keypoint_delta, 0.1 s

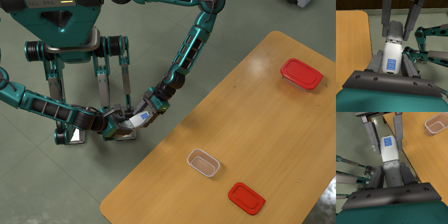R -173 1221 693, 55 77 32, 51 0 -86, 47. L -112 1229 729, -60 71 -36, -51 0 86, 51. Camera 1367, -1 85 52, 100 1 0

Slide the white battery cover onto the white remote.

R504501502502499497498499505 L500500500504498491494498508
